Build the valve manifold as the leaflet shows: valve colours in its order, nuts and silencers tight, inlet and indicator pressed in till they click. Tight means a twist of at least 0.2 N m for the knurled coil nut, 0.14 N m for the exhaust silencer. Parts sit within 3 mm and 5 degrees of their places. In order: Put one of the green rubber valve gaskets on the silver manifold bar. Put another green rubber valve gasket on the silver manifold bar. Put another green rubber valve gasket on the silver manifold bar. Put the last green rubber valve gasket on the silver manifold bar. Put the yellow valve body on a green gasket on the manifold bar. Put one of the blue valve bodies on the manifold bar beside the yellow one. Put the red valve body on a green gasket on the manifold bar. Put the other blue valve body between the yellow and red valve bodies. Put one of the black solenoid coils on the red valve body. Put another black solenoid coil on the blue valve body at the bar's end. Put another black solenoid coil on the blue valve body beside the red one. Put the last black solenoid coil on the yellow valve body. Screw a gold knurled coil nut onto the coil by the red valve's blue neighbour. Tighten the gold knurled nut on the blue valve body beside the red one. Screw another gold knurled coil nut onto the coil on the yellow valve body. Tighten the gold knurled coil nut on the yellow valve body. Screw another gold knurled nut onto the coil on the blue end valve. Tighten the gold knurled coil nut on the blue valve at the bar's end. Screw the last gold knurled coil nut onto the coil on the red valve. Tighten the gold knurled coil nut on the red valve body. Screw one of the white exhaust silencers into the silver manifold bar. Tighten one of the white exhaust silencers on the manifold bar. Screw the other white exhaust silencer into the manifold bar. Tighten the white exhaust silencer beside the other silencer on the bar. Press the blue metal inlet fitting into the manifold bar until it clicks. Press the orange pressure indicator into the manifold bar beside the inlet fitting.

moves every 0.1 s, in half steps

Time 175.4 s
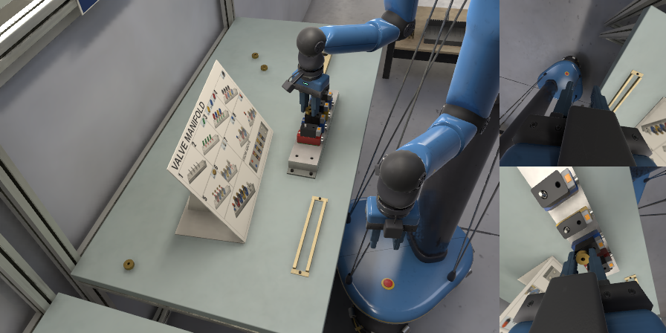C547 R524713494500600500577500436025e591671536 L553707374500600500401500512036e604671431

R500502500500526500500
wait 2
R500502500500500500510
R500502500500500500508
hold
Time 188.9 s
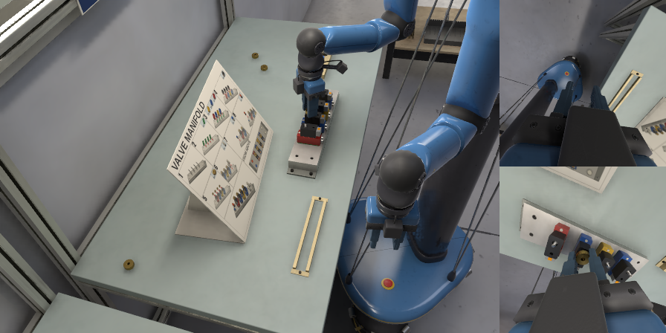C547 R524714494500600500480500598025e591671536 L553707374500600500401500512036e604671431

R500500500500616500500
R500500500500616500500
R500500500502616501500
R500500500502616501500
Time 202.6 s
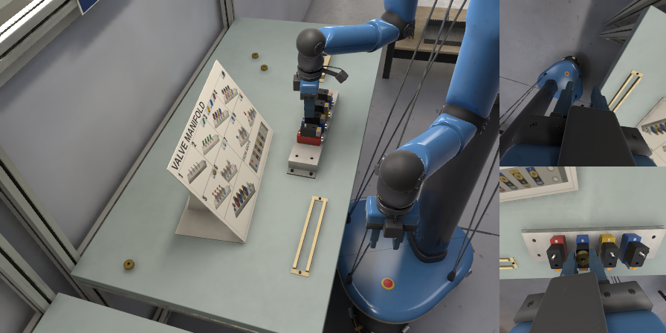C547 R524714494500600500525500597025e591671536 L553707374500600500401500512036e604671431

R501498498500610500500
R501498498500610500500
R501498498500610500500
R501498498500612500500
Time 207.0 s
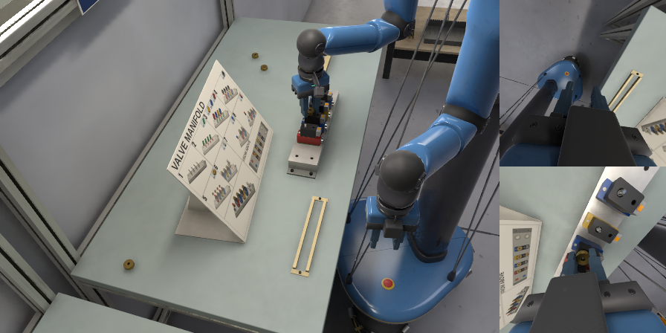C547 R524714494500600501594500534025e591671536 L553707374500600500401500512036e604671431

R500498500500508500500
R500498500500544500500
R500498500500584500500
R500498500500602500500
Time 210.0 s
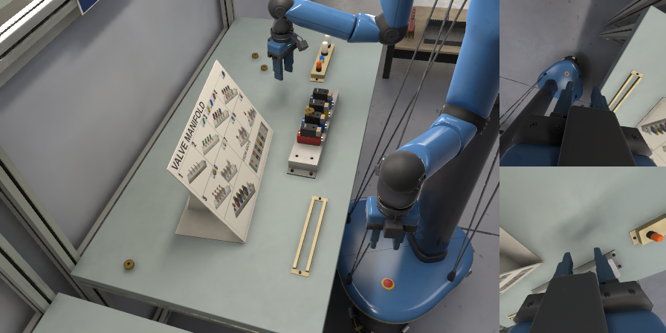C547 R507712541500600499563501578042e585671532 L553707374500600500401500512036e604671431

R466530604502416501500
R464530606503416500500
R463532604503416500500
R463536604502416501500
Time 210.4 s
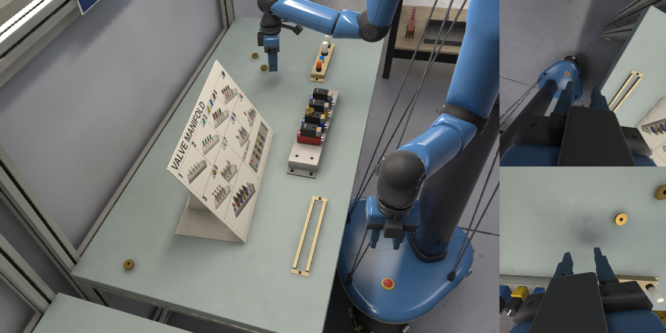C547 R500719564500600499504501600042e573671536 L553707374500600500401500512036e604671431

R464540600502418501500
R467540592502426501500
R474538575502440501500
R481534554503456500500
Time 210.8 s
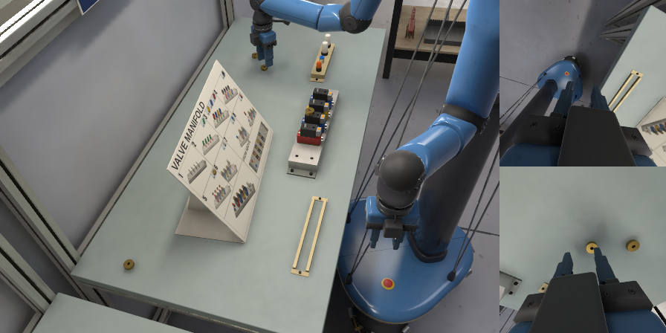C547 R492729585500600499448501585042e562668544 L553707374500600500401500512036e604671431

R489530532503474500500
R494522513502488501500
hold
hold
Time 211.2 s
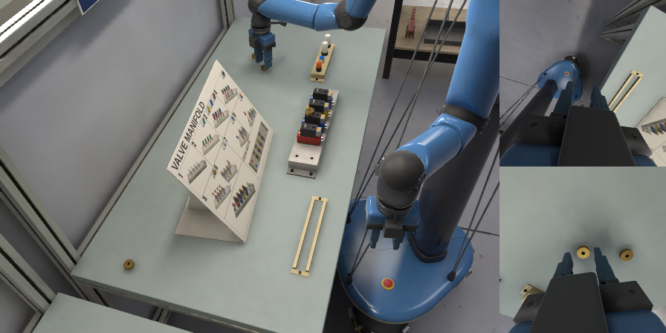C547 R491733588500600500440500580042e559666547 L553707374500600500401500512036e604671431

R500500500
hold
R500504500
R500516500
R502524501
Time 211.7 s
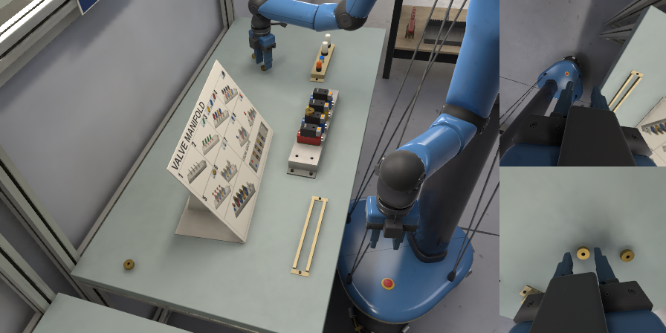C547 R491734588500600500441500580042e559666547 L553707374500600500401500512036e604671431

R500522500
R500514500500500500460
R500506500500500500460
R500500500500500500460
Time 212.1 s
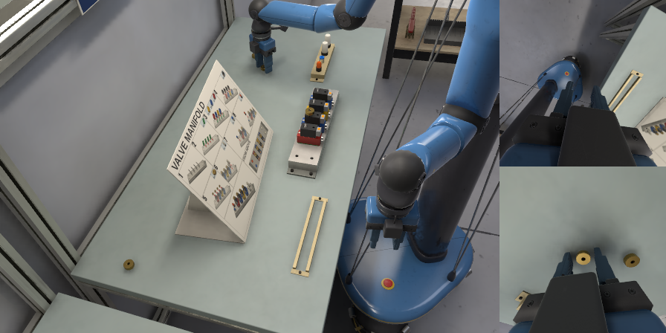C547 R491738588500600500441500580037e558666547 L553707374500600500401500512036e604671431

R500500500500500500463
hold
hold
R500492500500498500500
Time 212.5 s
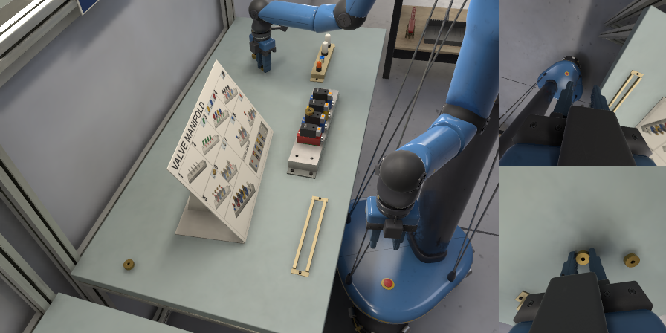C547 R491738588500600500441500580025e558666547 L553707374500600500401500512036e604671431

R501476498500496500500
R506458487500486500500
R518442463500466500500
R530434436500444500500
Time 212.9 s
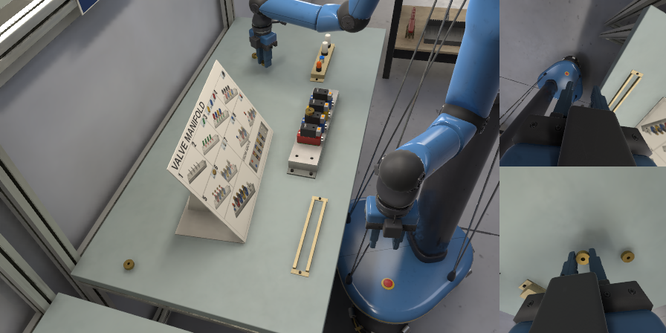C547 R493729584500600500430500572025e562668544 L553707374500600500401500512036e604671431

R538440417500424500500
R544450407498412499500
R545458402498408499500
R546466401498406499500
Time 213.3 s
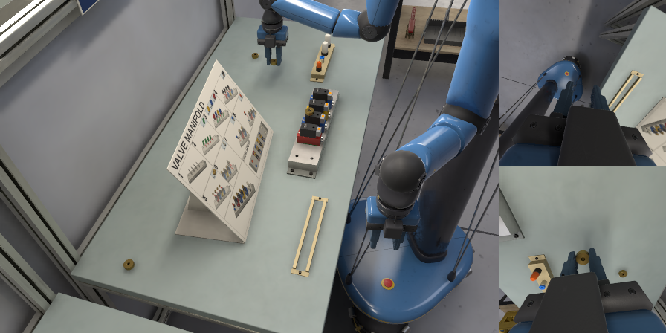C547 R502718565500600501402499517025e575671535 L553707374500600500401500512036e604671431

R548470399498404499500
R549472398498402499500
R547474396498402499500
R547476396498402499500
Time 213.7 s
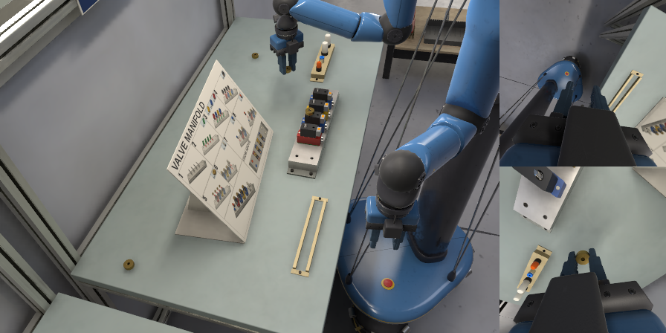C547 R512711543500600501415500447025e589671531 L553707374500600500401500512036e604671431

R549480395498402499500
R549482398498404499500
R545486402498406499500
R540494411497414500500
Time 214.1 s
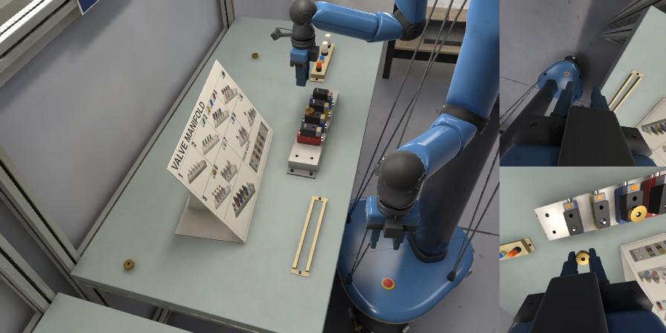C547 R521707523500600501464501407025e598670534 L553707374500600500401500512036e604671431

R534502424498430499500
R526508444498448499500
R515516466498468499500
R507518485498484499500
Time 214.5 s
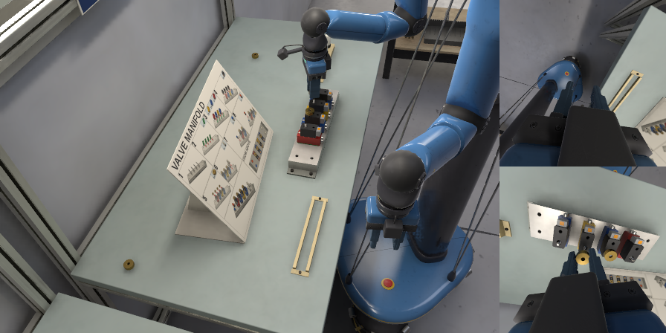C547 R528709508500600501512501401025e599670538 L553707374500600500401500512036e604671431

R502510494
R501502498
hold
hold
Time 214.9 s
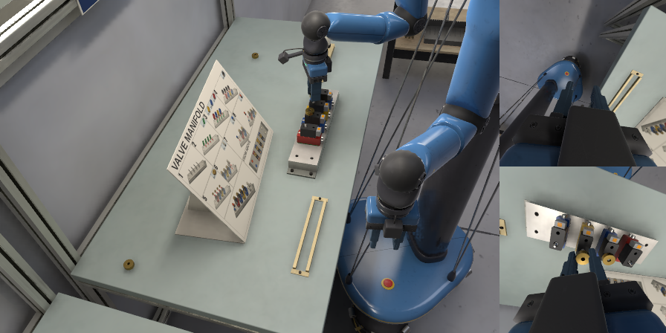C547 R529710507500600500515500401025e600670538 L553707374500600500401500512036e604671431

R500506500
R500514500
R500516500
R500514500499506502500
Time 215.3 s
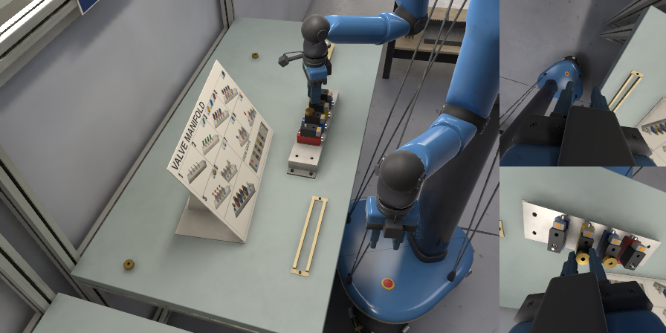C547 R529713507500600500514500401025e600670539 L553707374500600500401500512036e604671431

R500508500499548502500
R500502500500594500500
R500502500500612500500
R500502500500616500500
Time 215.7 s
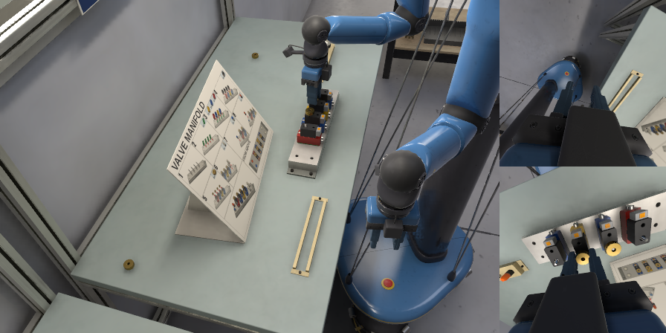C547 R529713507500600500449500414025e601669539 L553707374500600500401500512036e604671431

R500502500500618500500
R500502500500618500500
R500502500500618500500
R500502500500618500500
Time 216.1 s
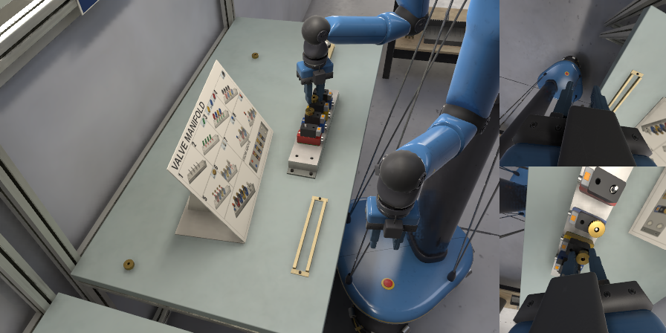C547 R529713507500600500401500485025e600670539 L553707374500600500401500512036e604671431

R500502500500616500500
R500502500500616500500
R500502500500618500500
R500502500500618500500
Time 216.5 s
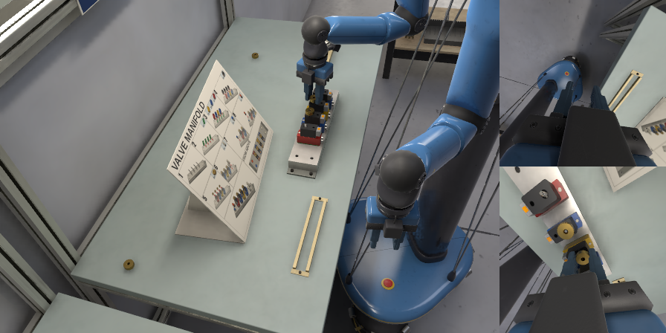C547 R529713507500600500426500567025e600670539 L553707374500600500401500512036e604671431

R500502500500618500500
R500502500500618500500
R500502500500616500500
R500502500500618500500
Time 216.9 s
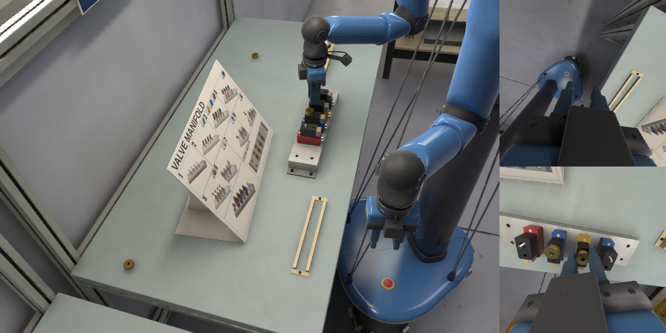C547 R529713507500600500505500600025e600670539 L553707374500600500401500512036e604671431

R500502500500618500500
R500502500500618500500
R500502500500618500500
R500502500500616500500
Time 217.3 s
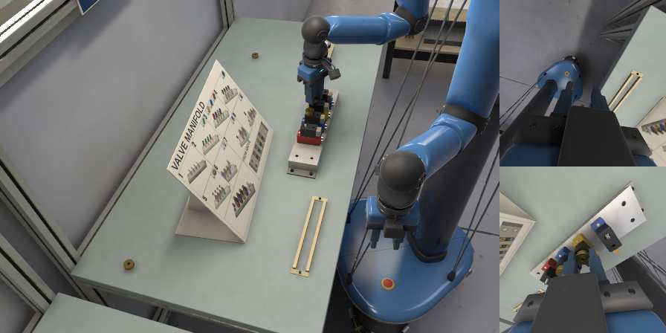C547 R529713507500600500581500559025e600670539 L553707374500600500401500512036e604671431

R500502500500616500500
R500502500500618500500
R500502500500618500500
R500502500500616500500
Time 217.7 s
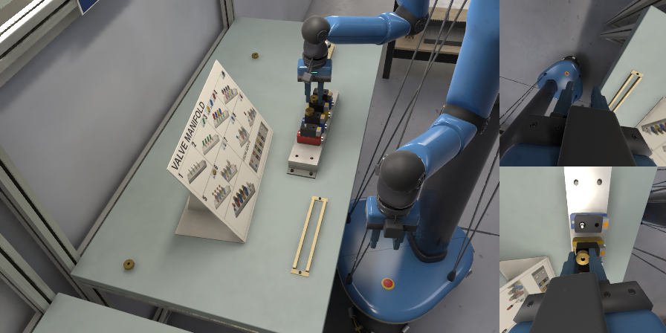C547 R529713507500600500597500475025e601670539 L553707374500600500401500512036e604671431

R500502500500618500500
R500502500500610500500
R500502500500568500500
R500502500500524500500
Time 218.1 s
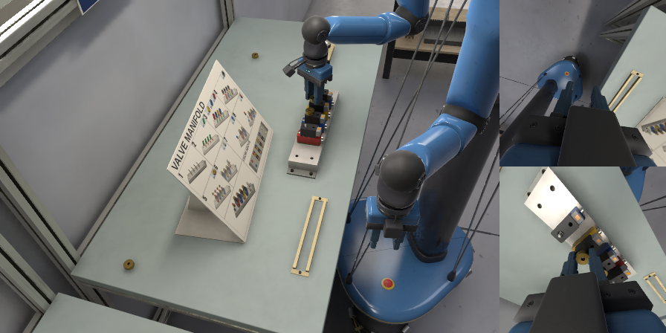C547 R529713507500600500563500422025e601669539 L553707374500600500401500512036e604671431

hold
hold
R500502500500500500510
R500502500500500500508
hold
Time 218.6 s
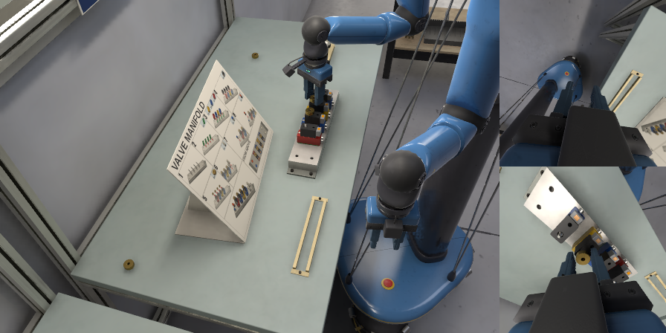C547 R529714507500600500563500422035e601669539 L553707374500600500401500512036e604671431

R500502500
R500500500500474500500
R500498500500426500500
R500496500500394500500
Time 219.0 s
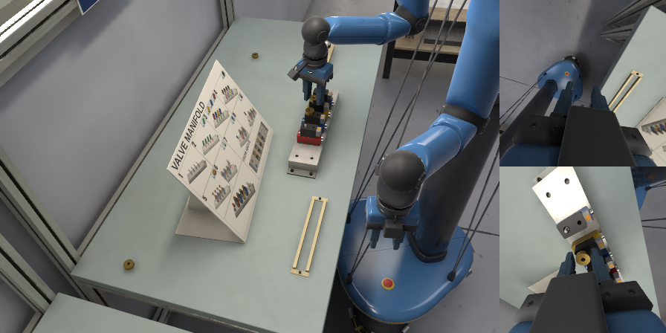C547 R529714507500600500587500450033e601669539 L553707374500600500401500512036e604671431

R500496500500386500500
R500498500500384500500
R500500500500384500500
R500500500500384500500
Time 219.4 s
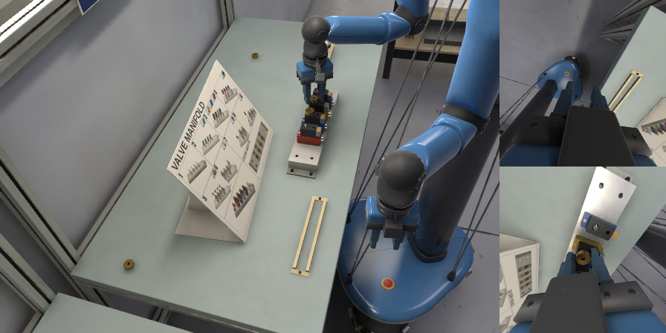C547 R528713507500600500594500535033e601670539 L553707374500600500401500512036e604671431

R500500500500384500500
R500500500500384500500
R500500500500384500500
R500500500500384500500
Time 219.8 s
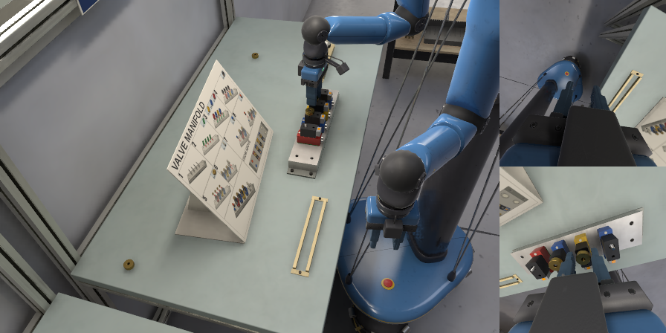C547 R528713507500600500532500595033e601669539 L553707374500600500401500512036e604671431

R500500500500384500500
R500500500500384500500
R500500500500384500500
R500498500500384500500
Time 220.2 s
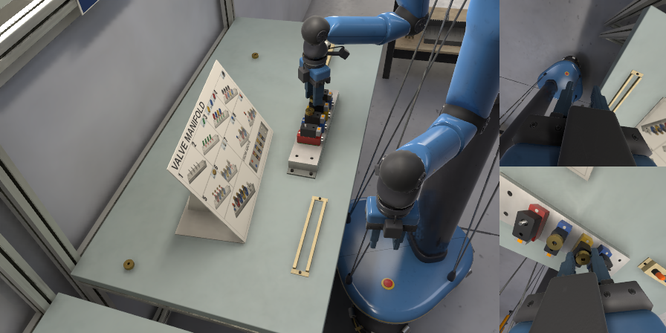C547 R528714507500600500447500585033e601670539 L553707374500600500401500512036e604671431

R500498500500384500500
R500500500500384500500
R500500500502384501500
R500500500502382501500
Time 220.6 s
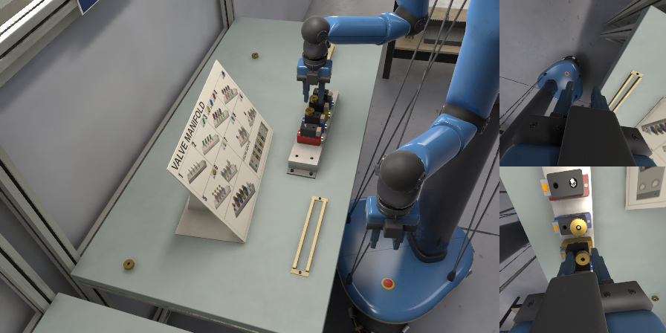C547 R528713507500600500403500524033e600670539 L553707374500600500401500512036e604671431

R502500501500384500500
R500500500500384500500
R500500500500384500500
R500500500500384500500
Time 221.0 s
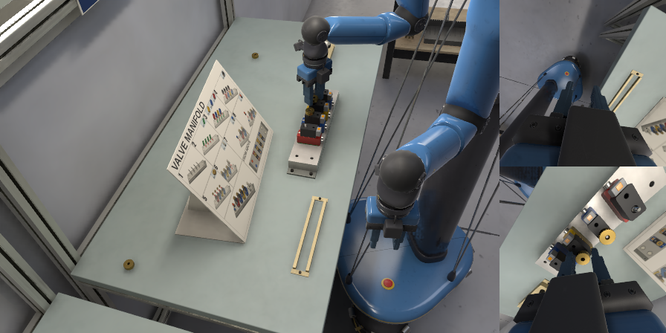C547 R528714507500600500428500431033e600670539 L553707374500600500401500512036e604671431

R500498500500384500500
R500498500500384500500
R500500500500384500500
R500500500500410500500
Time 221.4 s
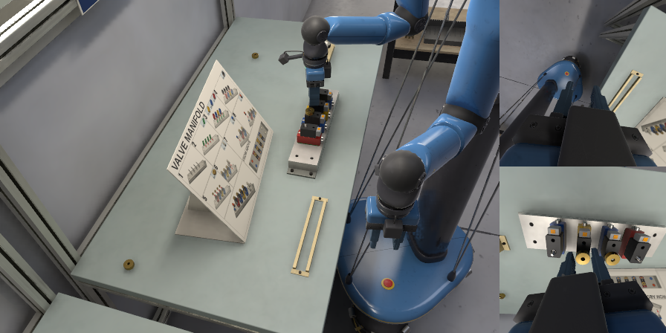C547 R528713507500600500505500400033e600670539 L553707374500600500401500512036e604671431

R500500500500456500500
hold
hold
R500500500500502500467
hold
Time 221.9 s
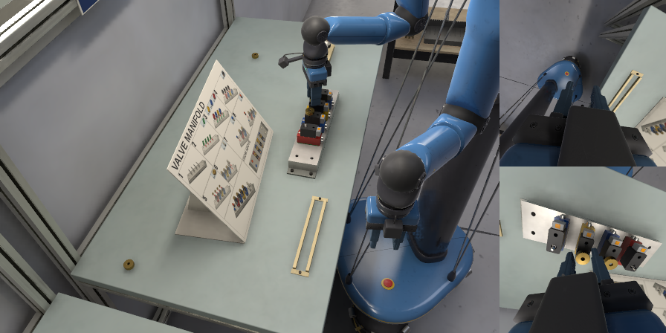C547 R528714507500600500515500401033e600670539 L553707374500600500401500512036e604671431

hold
hold
hold
hold
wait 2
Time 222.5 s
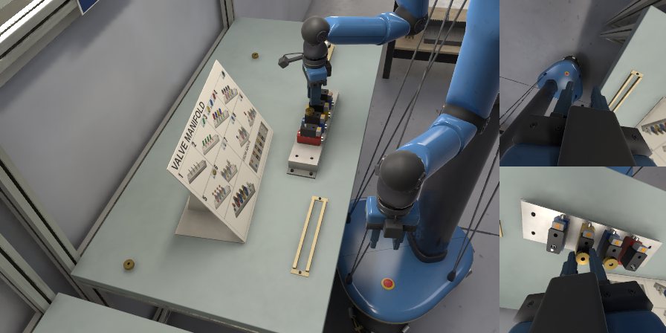C547 R528714507500600500515500401025e600670539 L553707374500600500401500512036e604671431

hold
hold
R500498500500508500500
R500498500500548500500
